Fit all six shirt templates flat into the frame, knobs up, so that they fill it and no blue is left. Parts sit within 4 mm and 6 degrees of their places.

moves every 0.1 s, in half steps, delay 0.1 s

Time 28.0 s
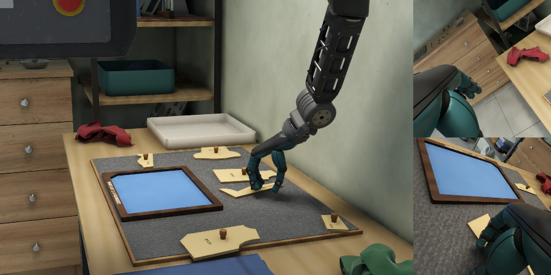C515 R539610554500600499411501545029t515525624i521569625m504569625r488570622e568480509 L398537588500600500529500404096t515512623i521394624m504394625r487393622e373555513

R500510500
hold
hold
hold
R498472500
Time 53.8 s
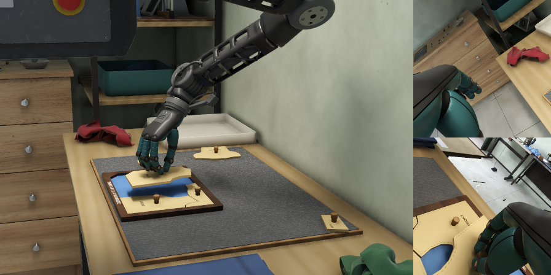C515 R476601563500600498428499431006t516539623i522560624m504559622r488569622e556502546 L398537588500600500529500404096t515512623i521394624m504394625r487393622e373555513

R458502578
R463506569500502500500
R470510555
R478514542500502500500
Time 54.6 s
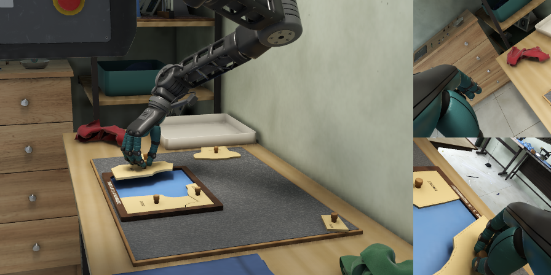C515 R465605584500600497426498433006t516539623i522560624m504559622r488569622e543513559 L398537588500600500529500404096t515512623i521394624m504394625r487393622e373555513

hold
hold
R500510500
R500520500
R500522500
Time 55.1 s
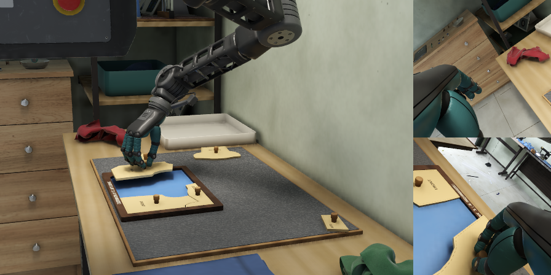C515 R465605584500600497426499433006t516539623i522560624m504559622r488569622e542513559 L398537588500600500529500404096t515512623i521394624m504394625r487393622e373555513

R500518500
R502514500
R500510500
R496506502500500502500
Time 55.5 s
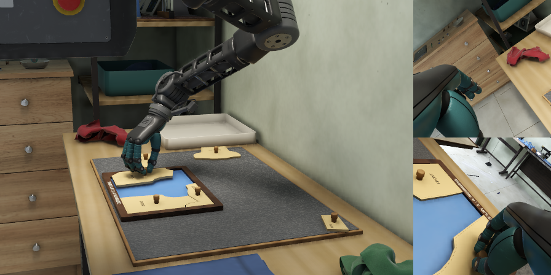C515 R465610584500600497426499433006t516539623i522560624m504559622r488569622e541515560 L398537588500600500529500404096t515512623i521394624m504394625r487393622e373555513

R494504503
R496502502
R498502500
hold
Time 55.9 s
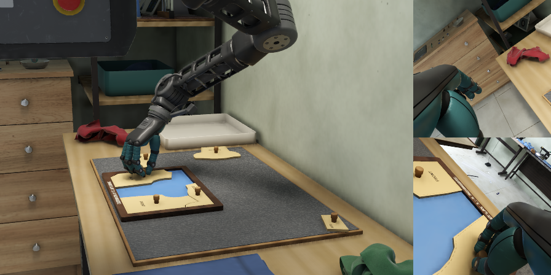C515 R464611585500600497426498433006t516539623i522560624m504559621r488569622e540516560 L398537588500600500529500404096t515512623i521394624m504394625r487393622e373555513

hold
R500502500t500504499m500498499
Rt500501500i500499500m500499500
Rt500499500i500501500m500501500r500501500
R500500500t500497500i500503500m500503500r500504500
R500482500t500495500i500505500m500505500r500506500
R500464502t499489500i500509501m500510502r500502500
R499460512500504500500i499505502m500507503r500497500
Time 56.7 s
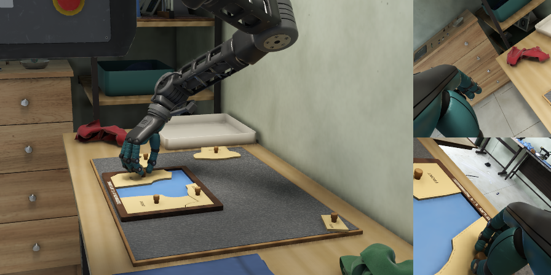C515 R464608585500600497426498433015t516534624i522564624m504563622r487574622e541516560 L398537588500600500529500404096t515512623i521394624m504394625r487393622e373555513

R498468520500510498500m500503502
R496478536500516498500t500497501m500500502r500497500
R495486550500524500500
R495494564500530500500i500501500
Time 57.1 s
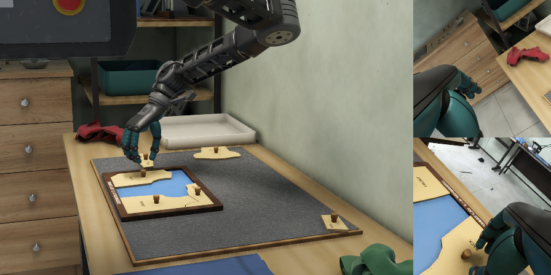C515 R464602590500600497420499440028t515525624i521568626m504569625r488570622e542513560 L398537588500600500529500404096t515512623i521394624m504394625r487393622e373555513

R495498570502532500500
R494500574502534498500
R494500574502534498500
R494500574502534500500
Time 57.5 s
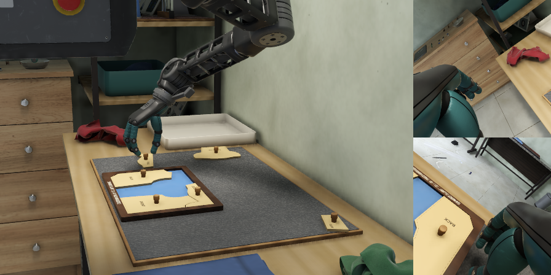C515 R462602605501600498408500461029t515525625i521569626m504569625r488570622e539514562 L398537588500600500529500404096t515512623i521394624m504394625r487393622e373555513

R494500574502534500500
R495502568502532498500
R496504558502528498500e482498516
R498508544502522500500
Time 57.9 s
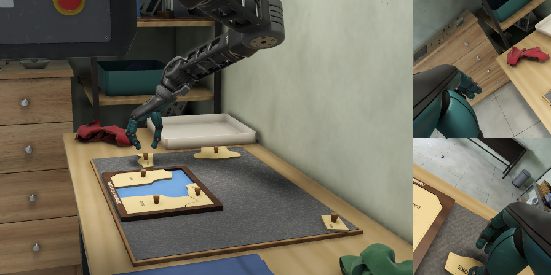C515 R461602620501600499401501483029t515525625i521569626m504569625r488570622e535516565 L398537588500600500529500404096t515512623i521394624m504394625r487393622e373555513

R499512532502516500500
R498514520502510500500
R499512512
R499506506502502500500
